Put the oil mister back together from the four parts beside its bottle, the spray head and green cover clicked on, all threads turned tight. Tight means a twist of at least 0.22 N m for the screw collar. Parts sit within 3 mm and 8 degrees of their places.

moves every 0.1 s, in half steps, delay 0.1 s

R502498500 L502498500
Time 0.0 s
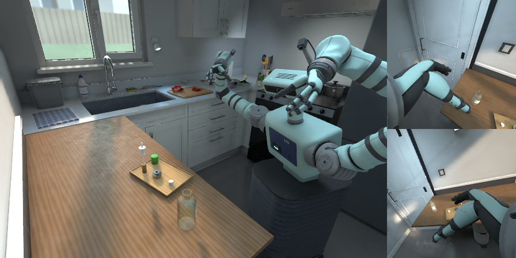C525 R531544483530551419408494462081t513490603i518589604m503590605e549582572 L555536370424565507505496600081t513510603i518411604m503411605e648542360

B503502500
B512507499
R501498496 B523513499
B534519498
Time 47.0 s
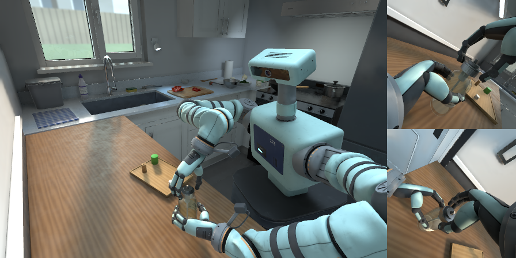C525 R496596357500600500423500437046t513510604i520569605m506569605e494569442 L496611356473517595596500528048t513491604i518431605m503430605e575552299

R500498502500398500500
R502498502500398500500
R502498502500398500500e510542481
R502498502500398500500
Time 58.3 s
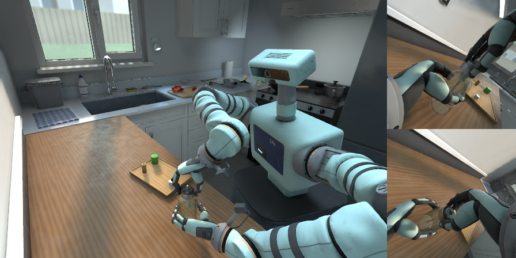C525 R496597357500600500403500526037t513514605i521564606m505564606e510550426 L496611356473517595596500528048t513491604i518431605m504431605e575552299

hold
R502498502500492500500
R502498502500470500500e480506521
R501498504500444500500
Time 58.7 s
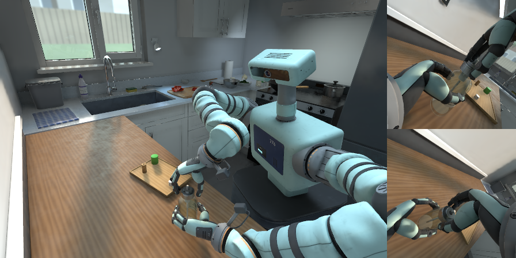C525 R496597357500600501403500524046t513510605i520568606m505569606e510550426 L496611356473517595596500528048t513491604i518431605m504431605e575552299

R501498504500418500500
R502498502498404500500
R500496502498400500500
R501498504500398500500
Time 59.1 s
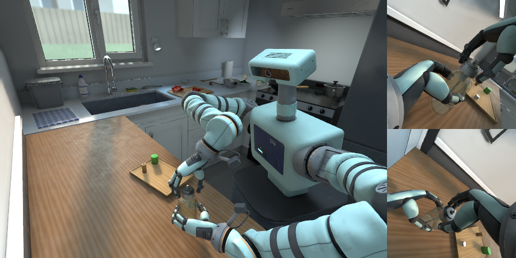C525 R496597357500600500406500467046t513510605i520568606m505569606e498559437 L496611356473517595596500528048t513491604i518431605m504431605e575552299

R501498504500398500500
R502498502500398498500
R502498502500398498500
R500498502500398500500e503558496
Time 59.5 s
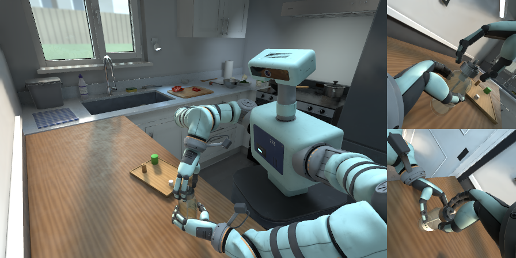C525 R496596358500600501456501410046t513510605i520568606m505569606e491577447 L496611356473517595596500528048t513491604i518431605m504431605e575552299

R500500502500398500500 Lt501465491m499513497
R502500502500398500500
R501498504498398502500
R502496502498404502500
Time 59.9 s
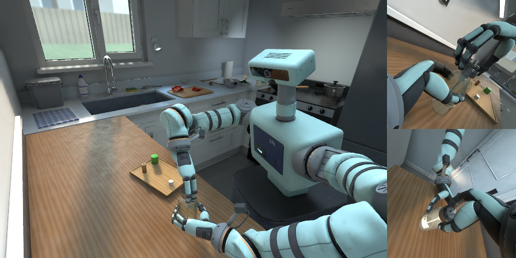C525 R496597358500600501532501405046t513510605i520568606m505569606e493585443 L496611356473517595596500528048t513491604i518431605m503431605e575552299

R502498502500418500500
R502498502500440500500
R502496502500470502500
R501496504500492502500
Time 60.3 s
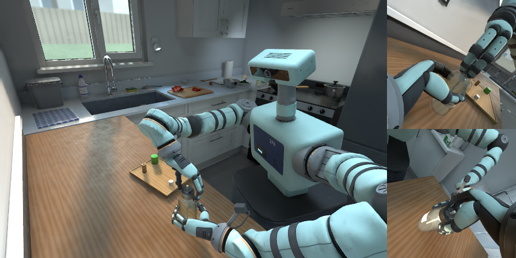C525 R496597358501600500581499442046t513510605i520568606m505569606e499580432 L496611356473517595596500528048t513491604i518431605m503431605e575552299

Rm501500500
Rt500505500i500496500m501496500
Rt500506500i500495500m500495500
Ri500495500m500494500
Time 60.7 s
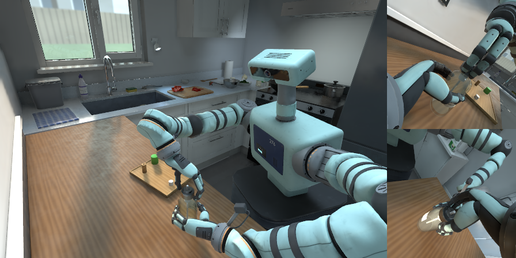C525 R496597358500600500583500445045t513511605i520568606m505568606e499579431 L496611356473517595596500528048t513491604i518431605m503431605e575552299

Rt500505500i500494500m500494500
Rt500504500i500494500m500494500
Rt500504500i500494500m500494500
R502498502t500502499i500498499m500498499
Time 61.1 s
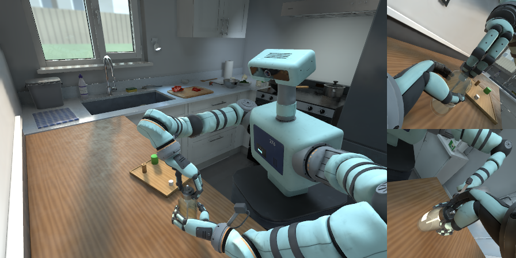C525 R496597358500600500583500445033t513516605i520561606m505562606e499579431 L496611356473517595596500528048t513491604i518431605m503430605e575552299

Rt501512497i499494498m500494497
Rt501521494i499491497m500490496
Rt502525493i499488497m499488496
R502496502500508500500
R502496502500530500500m499488496
R501496504500554500500i498488497
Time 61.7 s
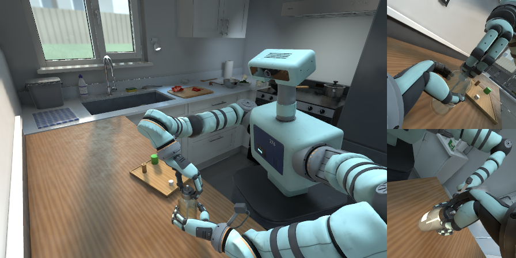C525 R496597358500600500582500443029t513518604i521559605m505561605e499580432 L496611356473517595596500528048t513491604i518431605m503430605e575552299

R501496504500574500500e477532548
R502498502500588500500
R502498502500594500500
R501496504500596500500
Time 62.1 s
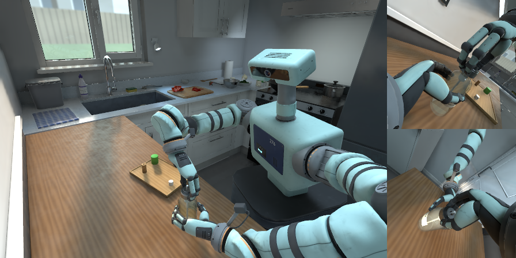C525 R496597358499600501541501409029t513518604i520559605m505561605e493585442 L496611356473517595596500528048t513491604i518431605m503430605e575552299

R500496502498596500500e489476524
R500498502498594500500
R502496502500594500500
R502496502500592500500
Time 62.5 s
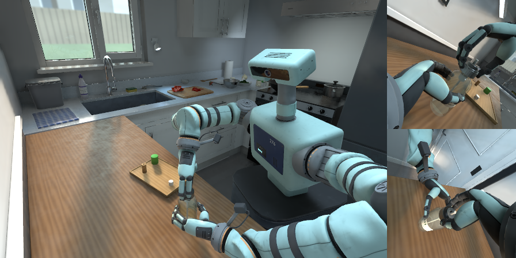C525 R496597358500600500470500405029t513518604i520559605m505561605e491579448 L496611356473517595596500528048t513491604i518431605m503430605e575552299

R499496504500578502500
R499496504500556500500e515462476
R499496504500528500500
hold
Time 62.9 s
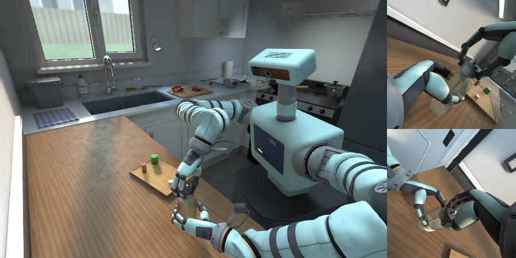C525 R496597357500600500423500436029t511519604i521559605m505561605e493567443 L496611356473517595596500528048t513491604i518431605m503430605e575552299

R501496504500502500500
Rt507524492m499487495
hold
R500496502500504500500
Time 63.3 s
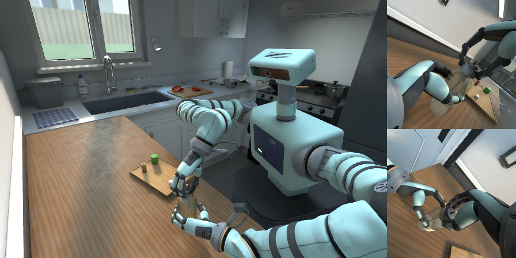C525 R496597358499600500421500439029t510519604i521558605m505561605e494566443 L496610356473517595596500527048t513491604i518431605m503430605e575552299

R499496504500512500500
R501496504500520498500
R502496502500524498500t508524493
R502496502500522500500
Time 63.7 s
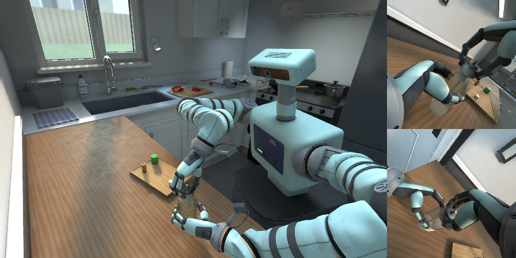C525 R496597358500600500415500447028t509519604i521558605m505561605e495564442 L496611356473517595596500527048t513491604i518431605m503430605e575552299

hold
Rt510524493m500487496
hold
hold
R501496504500510500500
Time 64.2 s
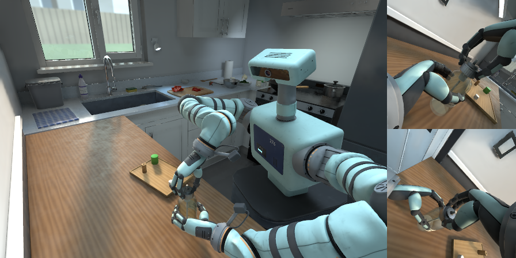C525 R496597358499600500412500453028t509519604i522558605m505561605e496562440 L496611356473517595596500527048t513491604i518431605m503430605e575552299

R501496504500516500500t511524493i496488497
R502496502500518498500
R500496502500518498500
Rt512525492
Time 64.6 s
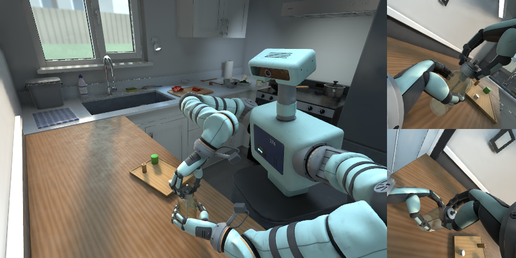C525 R496597357500600500407500462029t510518604i521559605m505561605e497559439 L496610356473517595596500527048t513491604i518431605m503430605e575552299

R501496504
hold
hold
Rt510519495i498491498m500491497
Rt504507499i499497499m500497499
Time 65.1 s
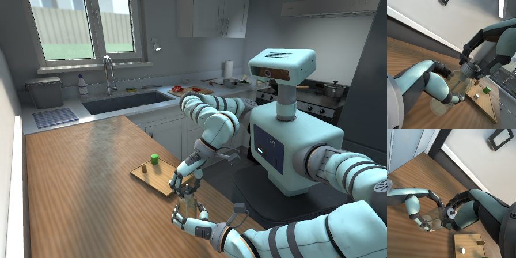C525 R496597358499600500407500464029t510518604i521559605m505561605e498558438 L496610356474517595596500527048t513491604i518431605m503430605e575552299

Rt500499500i500501500m500501500
Rt500499500m500501500
Rt500498500i500501500m500502500
R502498502500502500500t500498500i500502500m500503500
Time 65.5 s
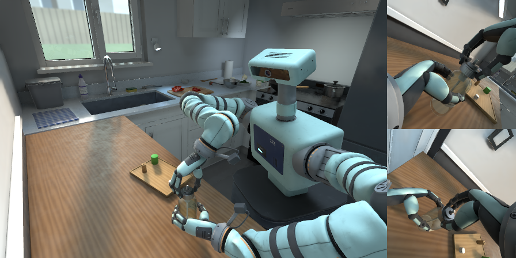C525 R496597358500600501406500465033t510516604i521561605m505562605e498558438 L496611356473517595596500527048t513491604i518431605m503430605e575552299

Rt500494500i500505500m500506500
Rt501494500i499507500m500506500
Rt502496500m500504500
Ri499503500
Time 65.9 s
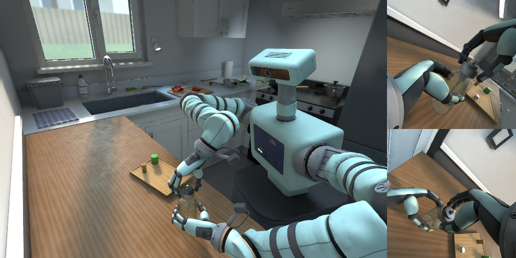C525 R496597358499600501406500466044t510511604i521566605m505567605e498558438 L496611356473517595596500528048t513491604i518431605m503430605e575552299

Rt502500500
hold
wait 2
R504486503
R504470503
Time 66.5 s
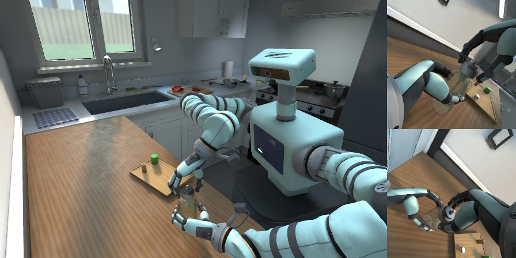C525 R496597358500600501406500466045t513510604i520568605m505568605e498558438 L496611356473517595596500528048t513491604i518431605m503430605e575552299

R499450508498498500500
R494436519495496503500t500501500
R484454554490492508500t500507500i500497500m500497500e474494560
R474480585485488515500t500502500i500498500m500498500e455520597
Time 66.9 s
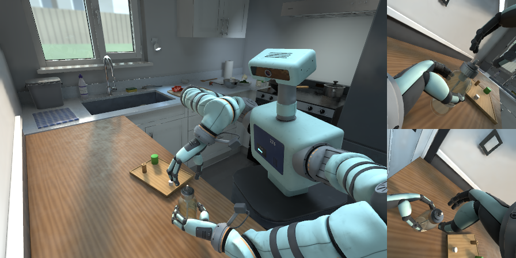C525 R495586361498600498407497464045t513511604i520568605m506568605e499553441 L496611356473517595596500528048t513491604i518431605m503430605e575552299

R467506598480486521500t500505500i500497500m500497500e452546615
R469524598477486522500t501512498i499493499m500494499e459566620
R475544587482486521500t500503500i500498500m500498500
R478562575489488514500t501509498i500495499m500495499
